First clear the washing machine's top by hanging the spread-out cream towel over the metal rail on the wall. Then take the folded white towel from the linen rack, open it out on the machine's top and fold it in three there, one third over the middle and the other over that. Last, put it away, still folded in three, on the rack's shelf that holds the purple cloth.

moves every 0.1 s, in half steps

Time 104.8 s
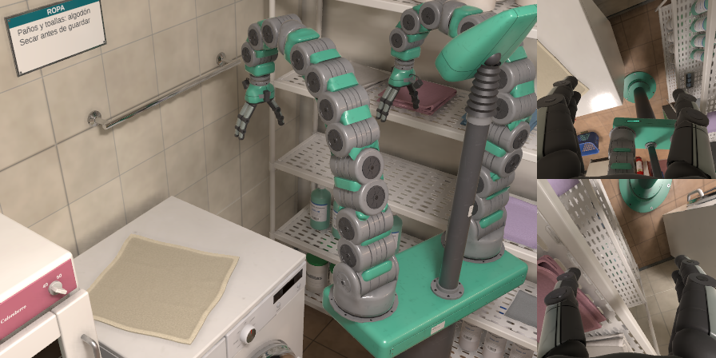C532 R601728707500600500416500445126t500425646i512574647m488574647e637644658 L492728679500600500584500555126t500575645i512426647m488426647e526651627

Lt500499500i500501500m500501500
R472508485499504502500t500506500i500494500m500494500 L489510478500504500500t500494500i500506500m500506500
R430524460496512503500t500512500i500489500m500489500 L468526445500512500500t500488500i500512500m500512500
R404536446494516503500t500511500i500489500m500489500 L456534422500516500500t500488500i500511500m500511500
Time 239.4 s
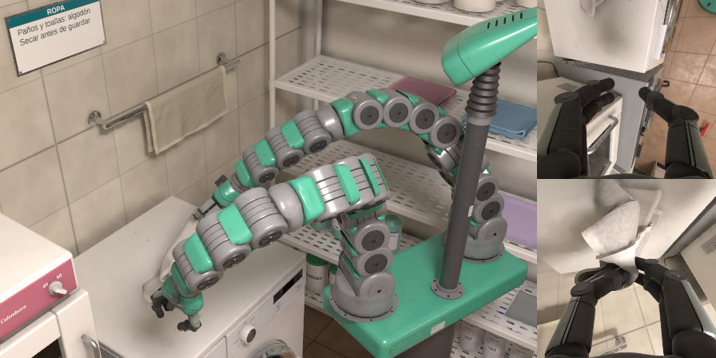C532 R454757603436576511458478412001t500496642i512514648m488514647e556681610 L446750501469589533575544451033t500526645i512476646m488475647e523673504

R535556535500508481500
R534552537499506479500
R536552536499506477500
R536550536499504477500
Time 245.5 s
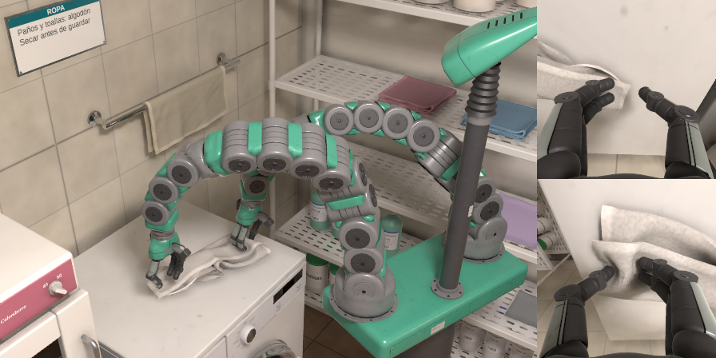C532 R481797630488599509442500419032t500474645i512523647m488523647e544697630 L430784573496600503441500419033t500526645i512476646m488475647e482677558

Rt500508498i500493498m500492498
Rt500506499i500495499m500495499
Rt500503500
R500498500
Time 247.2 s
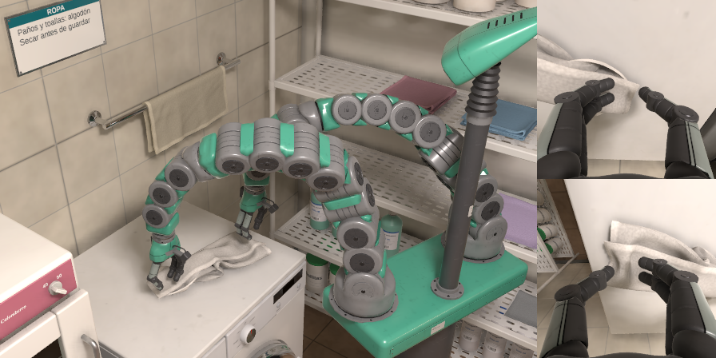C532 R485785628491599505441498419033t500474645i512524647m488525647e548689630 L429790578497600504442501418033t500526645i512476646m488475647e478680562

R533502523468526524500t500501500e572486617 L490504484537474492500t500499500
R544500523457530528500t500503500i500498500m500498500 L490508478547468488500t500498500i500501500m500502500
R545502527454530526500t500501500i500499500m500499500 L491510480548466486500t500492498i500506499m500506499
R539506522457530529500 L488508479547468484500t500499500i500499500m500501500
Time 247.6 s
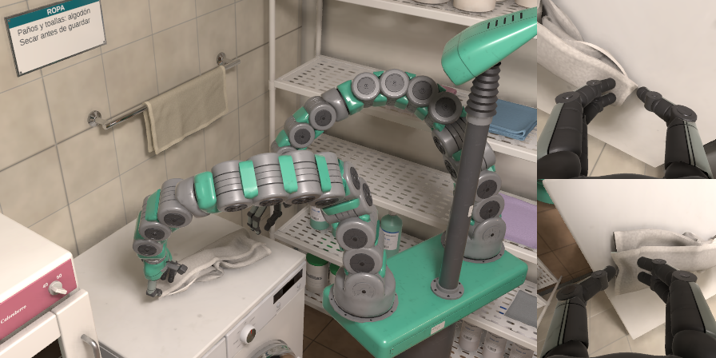C532 R493785632469593479429463440029t500477645i512523646m488523647e565688657 L426791575501593538465535413025t500521645i512478646m488479646e478690539

R532510514469528532500m500499500 L492510482542472481500i500500501
R529518511476526534500 L490508482540474480500i500499501e489558443
R527520510476524536500 L492508484539478478500e481548456
R529522509476524534500 L490508482537478479500e473548458
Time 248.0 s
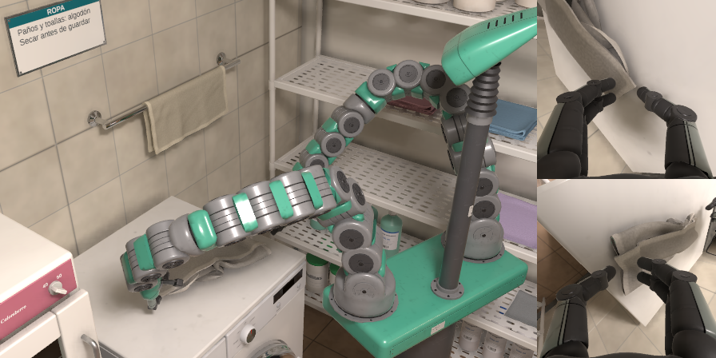C532 R499789634443577472432436463029t500477645i512523646m488522647e579690670 L425792571505577564488564424029t500523645i512477647m488478646e475703525

R522518507482516523500 L494506489526484485500e482536472
R510510505491506510500 Le492516488
hold
L500500500500500500500
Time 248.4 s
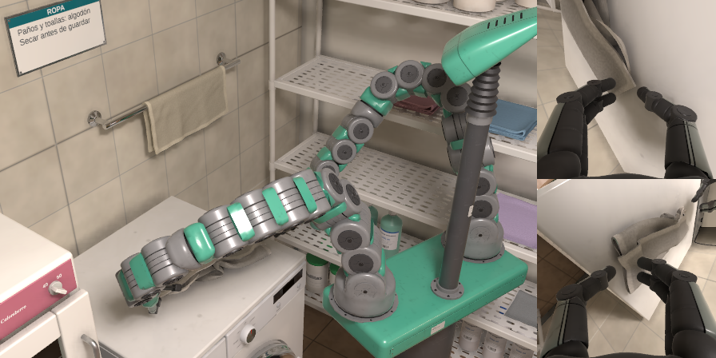C532 R500790635436571471436429471029t500477645i512523646m488522647e583694674 L424793570505571570495570429029t500523645i512477647m488478646e473708522

R500500500500500500500 L500500500
L496498508487488492500
L492496520468470479500
L491494524457458472500
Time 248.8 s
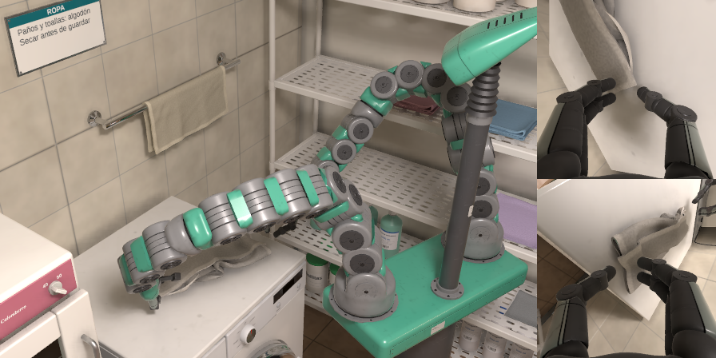C532 R500790635436571471435429471029t500477645i512523646m488522647e583694674 L423792573503580559513559420029t500523645i512477647m488478646e473702526

L493496523454452476500
L490496520453448480500
L493496523454446484500
L491494524456446490500
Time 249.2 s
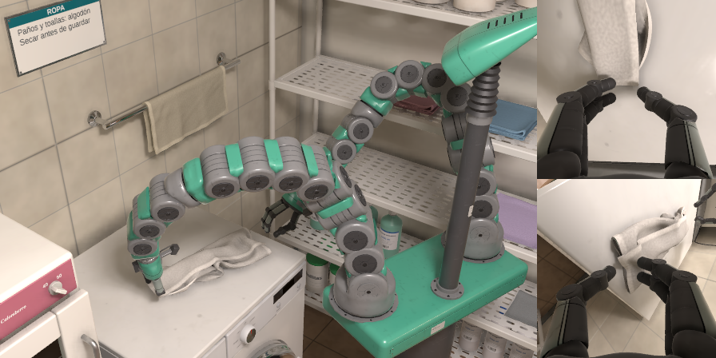C532 R500790635436571471435429471029t500477645i512523646m488522647e583694674 L421792577499596529551525418029t500524645i512477647m488478646e471687548

L491498524458444493500e498458649
L493502523461446496500
L492506520465452502500
L494514515476468504500
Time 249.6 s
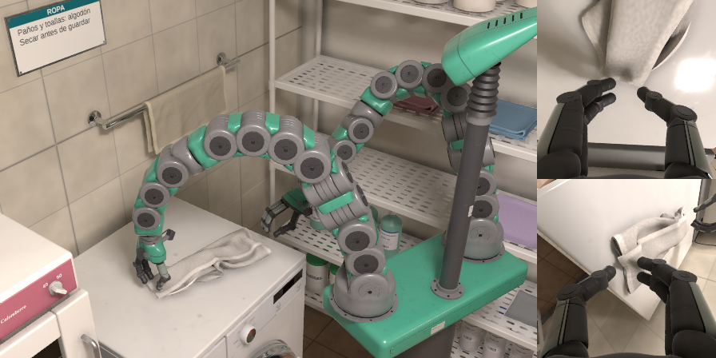C532 R500790635436571471435429471029t500477645i512523646m488522647e583694674 L419793580494600500578505438029t500524645i512477647m488478646e471681578

L498528507490486501500
L501524502
hold
L500502500
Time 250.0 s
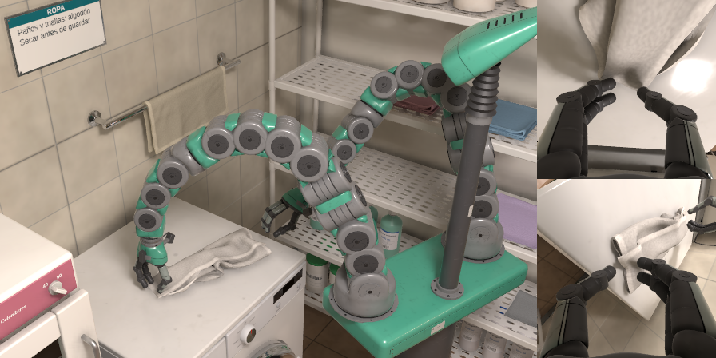C532 R500790635436571471436429471029t500477645i512523646m488522647e583694674 L419796581494600498580503440029t500524645i512477647m488478646e470684583

hold
L500500500
L500504500
L501512497
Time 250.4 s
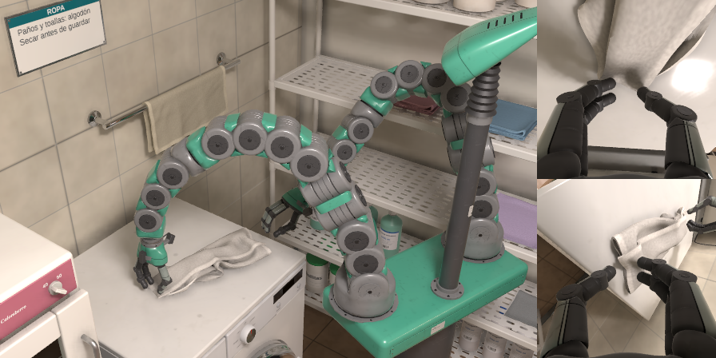C532 R500790635436571471436429471029t500477645i512523646m488522647e583694674 L419797581494600498580503440029t500524645i512477647m488478646e470684583

L501520497
L501522497
L504518499
L504510499
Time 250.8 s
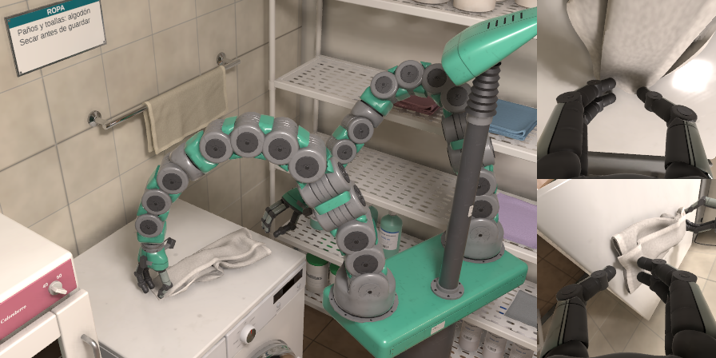C532 R500790635436571471436429471029t500477645i512523646m488522647e583694674 L419801580494600498580504440028t500523645i512477647m488478646e468686582

hold
L502506499t500501501
hold
Lt500497501i500505500m500504500
L501506502t500496500
L499504503t500496500i500505500m500505500
L499504503t500496500i500505500m500505500
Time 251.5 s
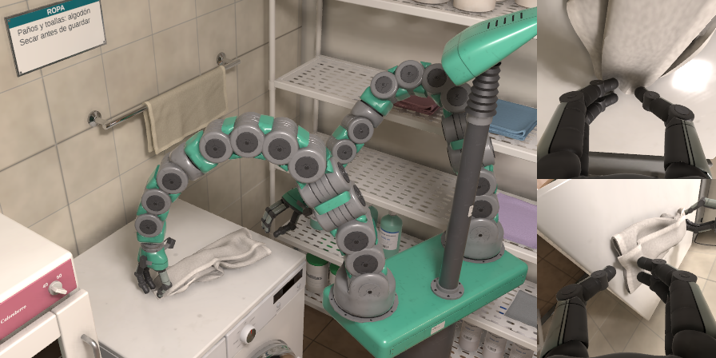C532 R500790635436571471436429471029t500477645i512523646m488522647e583694674 L419801581494600498580503440021t500520645i512481646m488481646e468686582

L499504503t500496500i500505500m500505500
L499504504t500496500i500505500m500505500
L499504504t500496500i500505500m500505500
L499504503i500504500m500505500
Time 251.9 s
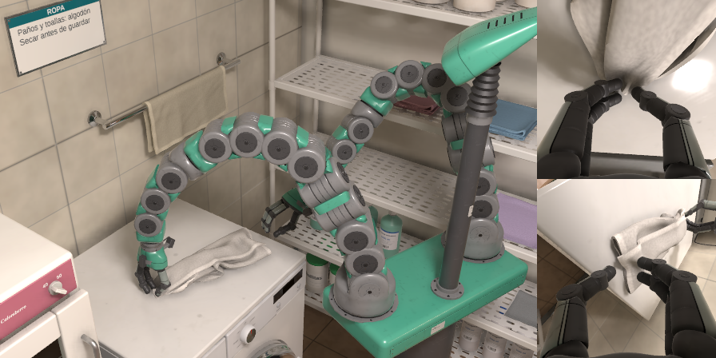C532 R500790635436571471436429471029t500477645i512523646m488522647e583694674 L419801581494600498580503440010t500515645i512487646m488487646e468686583

L497504503t500497501i500504500m500505500
L498504505t500497501i500504501m500505500
Lt500496501i500504501m500505500
Lt500496500i500504500m500505500
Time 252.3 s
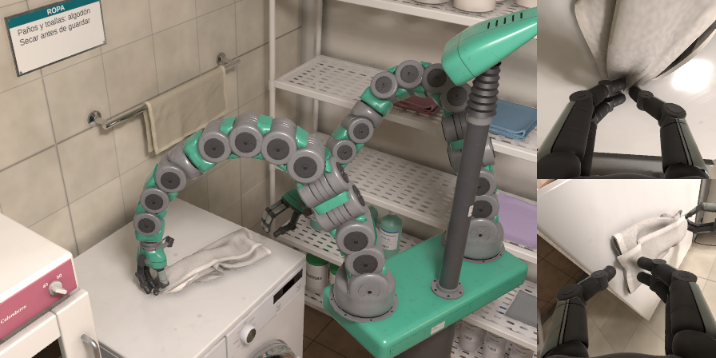C532 R500790635436571471436429471029t500477645i512523646m488522647e583694674 L418800582494600498580503440002t500511646i512491647m488493647e467687583

Lt500495500i500505500m500505500
Lt500497500i500506500m500505500
Lt500496499i500503499m500503499
Lt500486493i500511495m500511495
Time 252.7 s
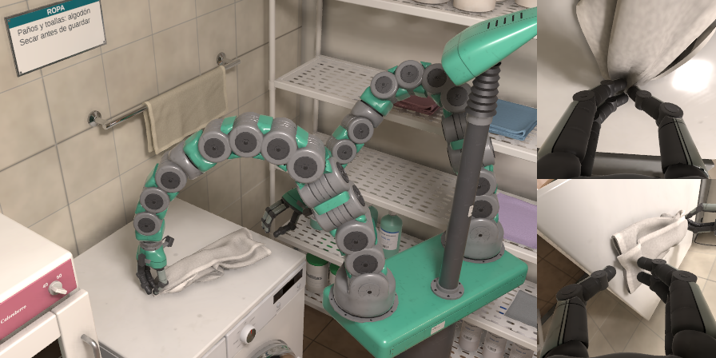C532 R500790635436571471436429471029t500477645i512523646m488522647e583694674 L418800582494600498580503440000t500510646i512493648m488496647e467686583

Lt500477488i500518491m500517491
Lt500475486i500521490m500518490
Lm500513493
Lm500511493
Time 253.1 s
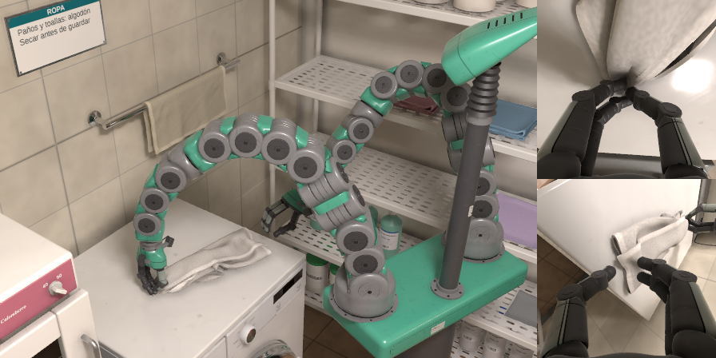C532 R500790635436571471436429471029t500477645i512523646m488522647e583694674 L418800582494600498580504440000t500507645i512493647m488504644e467687583

L500492500
L500472500
L500458500
L500452500
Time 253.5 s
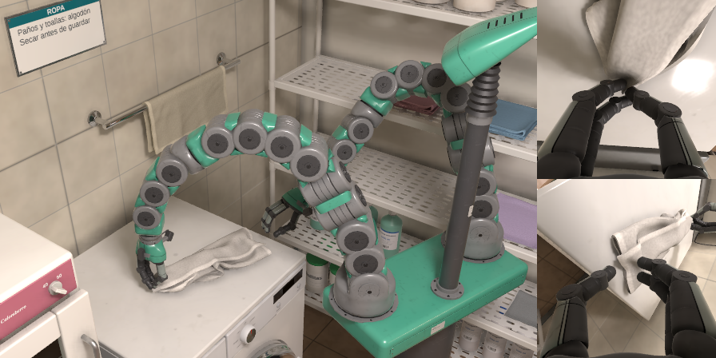C532 R500790635436571471436429471029t500477645i512523646m488522647e583694674 L418794582494600498580504440000t500506645i512493647m488504643e470683583

L500466500
hold
hold
hold
hold
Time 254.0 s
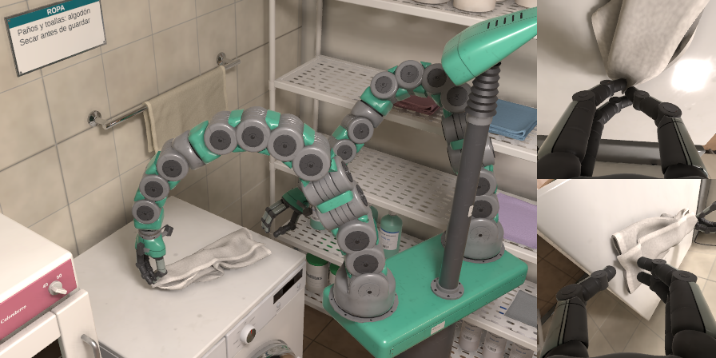C532 R500790635436571471436429471029t500477645i512523646m488522647e583694674 L418791582494600498580503440000t500506645i512493647m488504643e471681583

L509476501503504501500
L518454502505506502500
L520444502507508502500
L518444502507508502500
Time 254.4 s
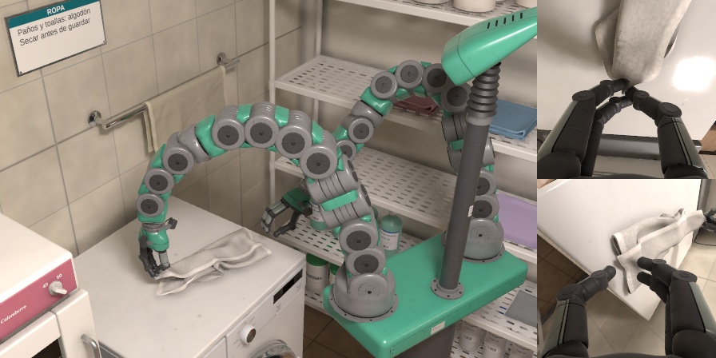C532 R500790635436571471436429471029t500477645i512523646m488522647e583694674 L421783582493600501578506437000t500506645i512493647m488504643e477675580

L518444504507508502500
L520450504506508500500
L513470502
hold
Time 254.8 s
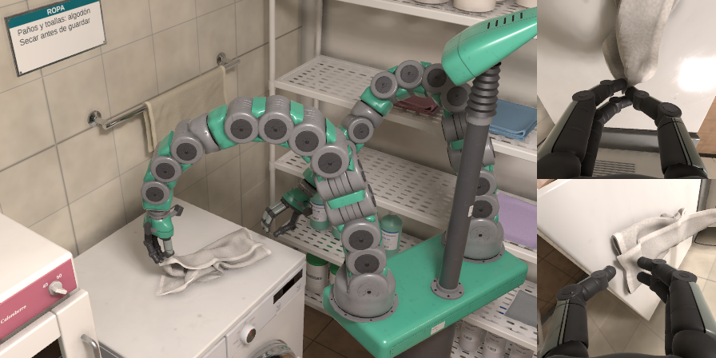C532 R500790635436571471436429471029t500477645i512523646m488522647e583694674 L425774583492600506574510434000t500506645i512493647m488504643e483669577

hold
hold
R498512494500496500500
R495524487500494500500
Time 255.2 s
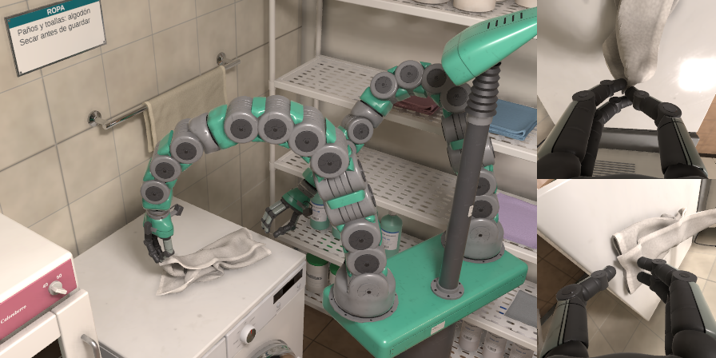C532 R500791634436571470436429470029t500477645i512523646m488522647e582695674 L425774583492600506574510434000t500506645i512493647m488504643e483669577

R493528486500494500500
R492524488500494500500
R493522492
R492518494
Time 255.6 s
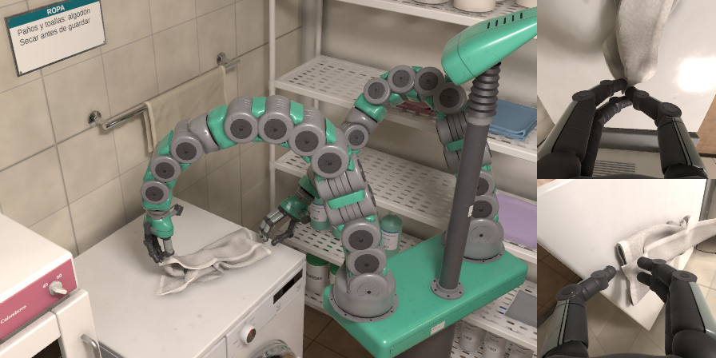C532 R499796632437571467437429468029t500477645i512523646m488522647e579700675 L425774583492600506575510434000t500506645i512493647m488504643e483669577

R495510498
hold
hold
R493502498
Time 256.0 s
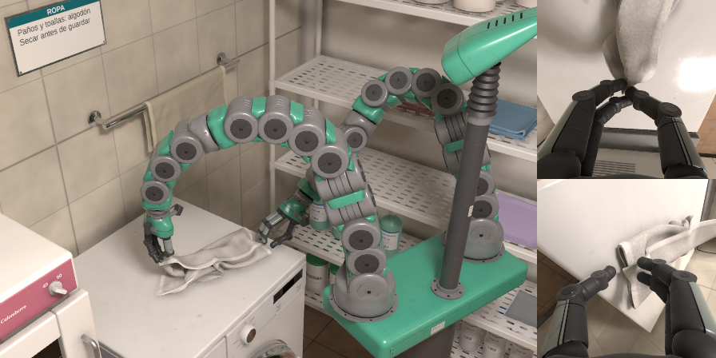C532 R498798631437571467437429468029t500477645i512523646m488522647e577700675 L425774583492600506575510434000t500506645i512493647m488504643e483669577

R485502494
R483500493
R481498494
R484492495501500502500
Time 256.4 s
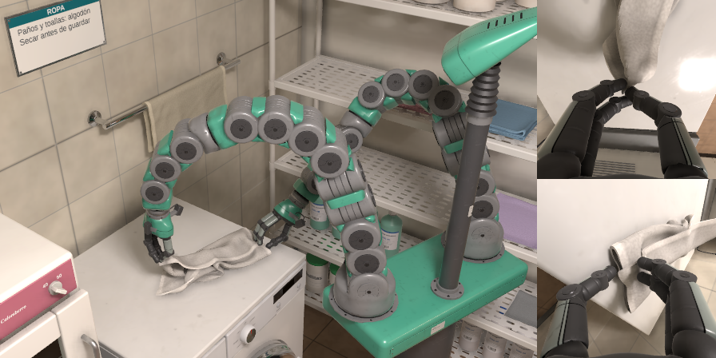C532 R494798630437571467437429468029t500477645i512523646m488522647e575701674 L425774583492600506575510434000t500506645i512493647m488504643e483669577

R490486497
R492482496
R493484498
R496490499
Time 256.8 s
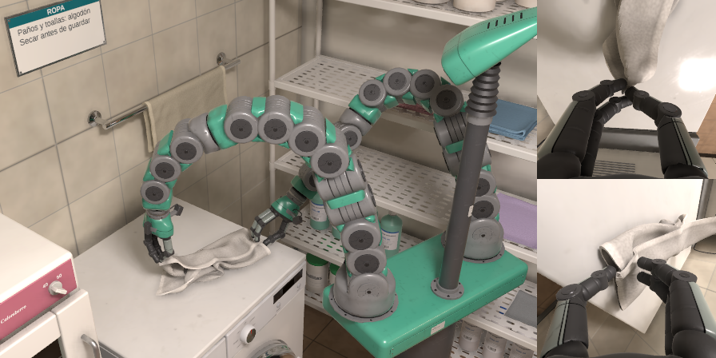C532 R492794629437570468437429468029t500477645i512523646m488522647e575699673 L425774583492600506575510434000t500506645i512493647m488504643e483669577

hold
R502502499
hold
hold
hold
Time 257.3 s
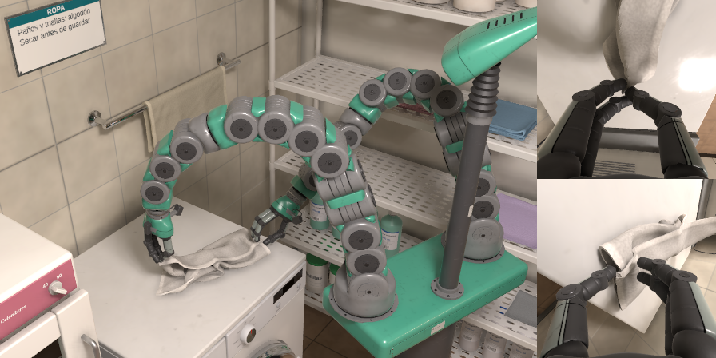C532 R492794629437570468437429468029t500477645i512523646m488522647e575699673 L425774583492600506575510434000t500506645i512493647m488504643e483669577

R508498504t500494500i500506500m500506500 L501488504503496503500
R515498507t500491500i500509500m500509500 L500476506506490506500
R518498509 L501472508506488506500
R516498509i500504500 L503472509506488506500
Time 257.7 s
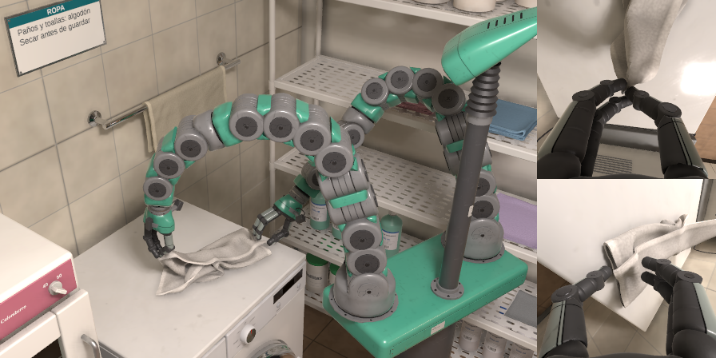C532 R495794630437571468437429468043t500469645i512530647m488529647e577699674 L425769584488599509578514439000t500506645i512493647m488504643e487667576

R514496510 L503462514508492510500
R514494510503496501500 L501450516511496513500
R510490511509490508500 L503438520511498515500e547470490
R506486513515486512500 L501432521511500515500e549470490
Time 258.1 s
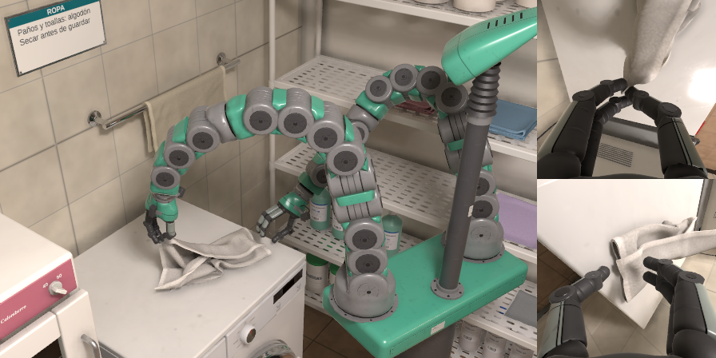C532 R498793633436570467440429463046t500468645i512531647m488531647e581698676 L425759588479597515578526444000t500506645i512493647m488504643e495661574

R502482512520480516500 L501432521514500516500e547472484
R499478511524476519500 L501432521514500516500e548474479
R499478511525476519500 L499430522512500517500
R501478510525476519500 L499432522512500517500i500521489
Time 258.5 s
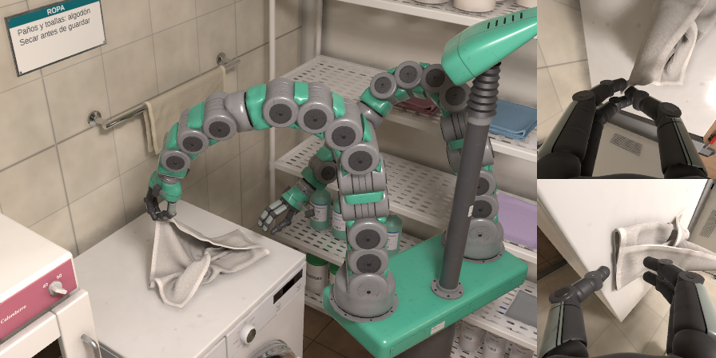C532 R498788635433567468457430443046t500468645i512531647m488531647e584695677 L425744593467591523574540447000t500506645i512492647m488504643e506656571

R501478510526476521500 L497430522512500517500
R501480510528476520500 L495428523512498517500
R499480511528476520500 L495426523510498516500
R498478511528476520500e506480485 L494428521510496516500
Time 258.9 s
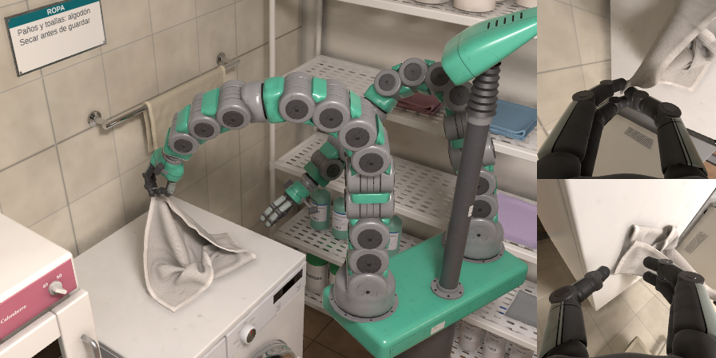C532 R498783638429563469479439424046t500468645i512531647m488531647e586692676 L423728598456584530569554451000t500506645i512492647m488504643e515651569

R500480513528478520500 L493428522511496515500
R499480511528478520500 L493428522511496515500
R498480513528478520500 L493426522510498516500
R498478511528480520500 L493426522510498516500
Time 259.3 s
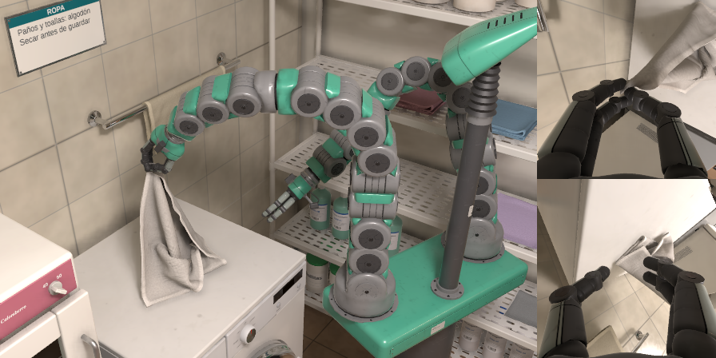C532 R498779640425559470501455410046t500468645i512531647m488531647e587687670 L422712603446577535564564457000t500506645i512492647m488504644e521648568

R500478513530480519500 L493426522512496517500
R499478511530480519500 L493426522512496517500
R500478513530480519500 L493426522510498516500
R499478511530480519500 L491428524510498516500
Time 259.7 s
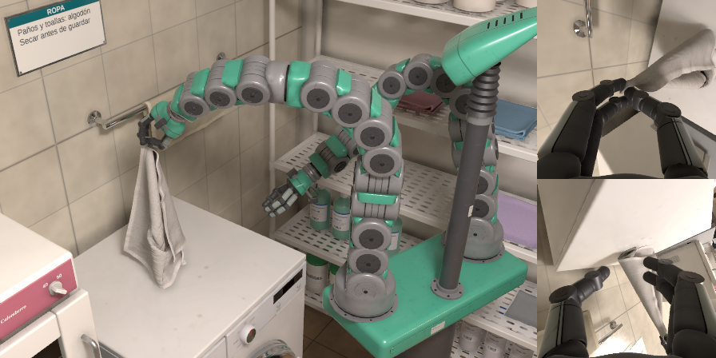C532 R498774643421554471520478405046t500468645i512531647m488531647e586682660 L420696608437567539556574464000t500505645i512492647m488504644e526645569

R499478511530482519500 L491430524511498515500
R499480511529484518500 L494434521511498515500
R500488506519490513500 L496458512508498510500
R499498504506496504500
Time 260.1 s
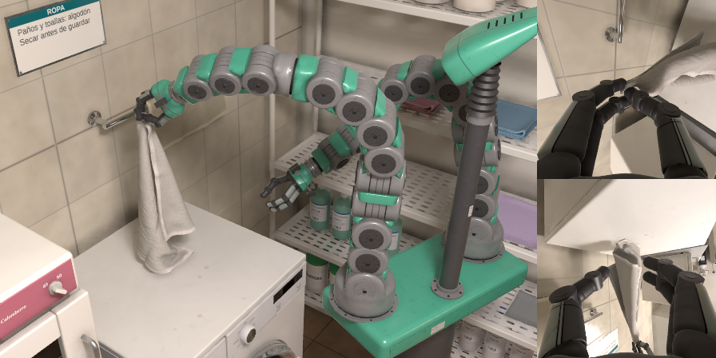C532 R498770645418550472532500405046t500468645i512531647m488531647e585681651 L418683612430558542550582470000t500505644i512492647m488504644e529644569

hold
hold
hold
hold
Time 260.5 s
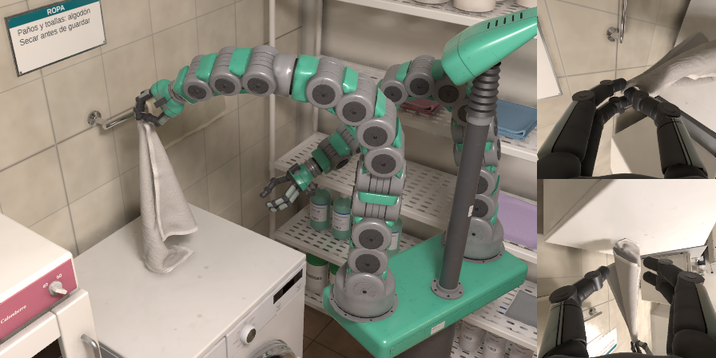C532 R497770645418550472533500406046t500468645i512531647m488531647e585681651 L418683612430558542549582471000t500505644i512492647m488504644e529644569

hold
hold
hold
hold
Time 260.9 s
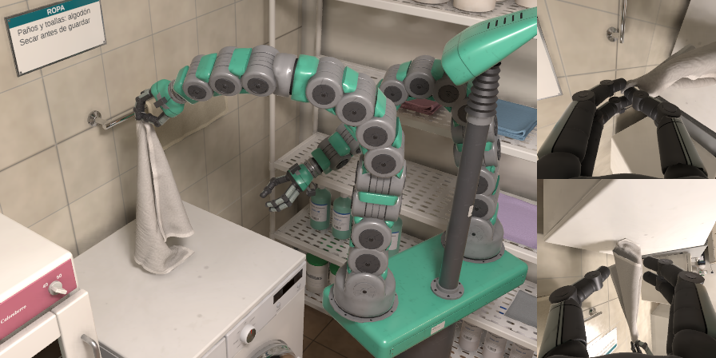C532 R497770645418550472533500406046t500468645i512531647m488531647e585681651 L418683612430558542549582471000t500505644i512492647m488504644e529644569

hold
hold
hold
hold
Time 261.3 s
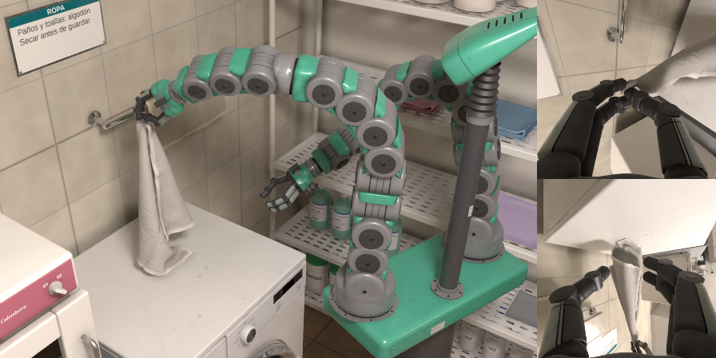C532 R497770645418550472533500406046t500468645i512531647m488531647e585681651 L418683612430558542549582471000t500505644i512492647m488504644e529644569

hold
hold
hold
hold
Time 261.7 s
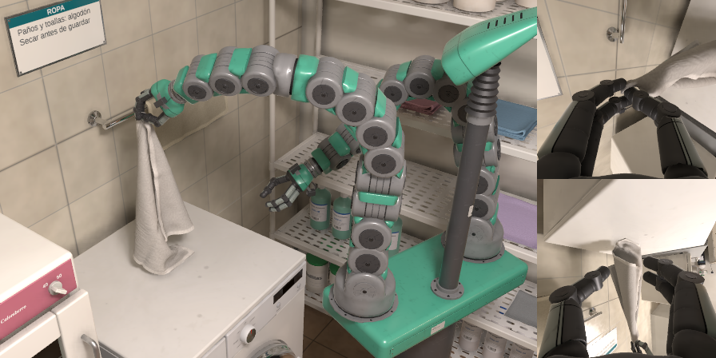C532 R497770645418550472533500406046t500468645i512531647m488531647e585681651 L418683612430558542549582471000t500505644i512492647m488504644e529644569

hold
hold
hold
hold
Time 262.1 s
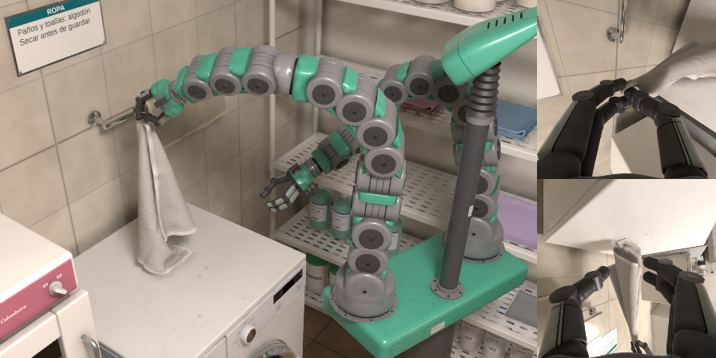C532 R497770645418550472533500406046t500468645i512531647m488531647e585681651 L418683612430558542549582471000t500505644i512492647m488504644e529644569

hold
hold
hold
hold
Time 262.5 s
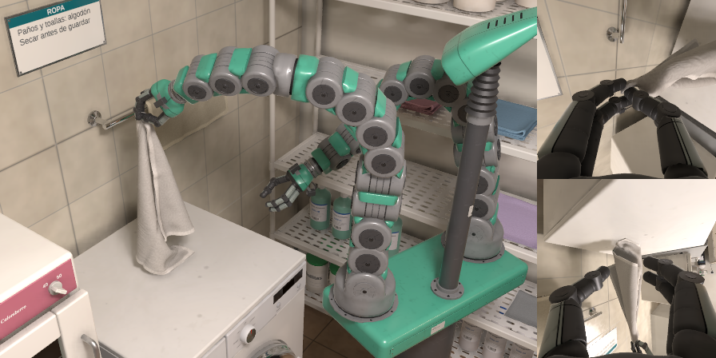C532 R497770645418550472533500406046t500468645i512531647m488531647e585681651 L418683612430558542549582471000t500505644i512492647m488504644e529644569

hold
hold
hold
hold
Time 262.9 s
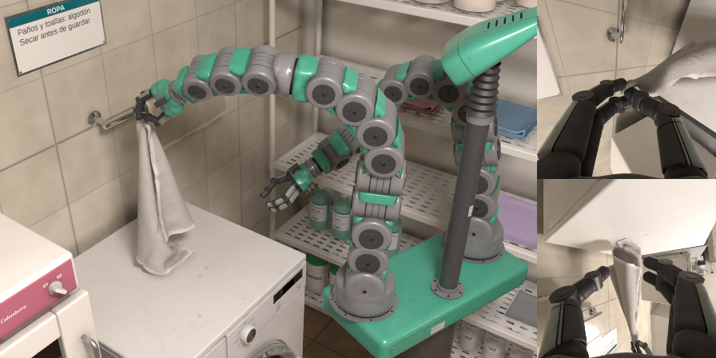C532 R497770645418550472533500406046t500468645i512531647m488531647e585681651 L418683612430558542549582471000t500505644i512492647m488504644e529644569

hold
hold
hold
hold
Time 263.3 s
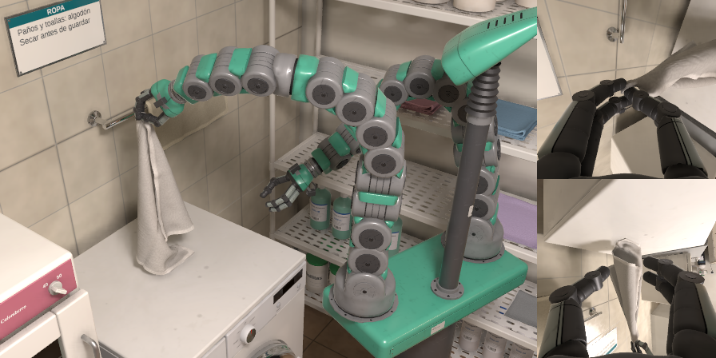C532 R497770645418550472533500406046t500468645i512531647m488531647e585681651 L418683612430558542549582471000t500505644i512492647m488504644e529644569

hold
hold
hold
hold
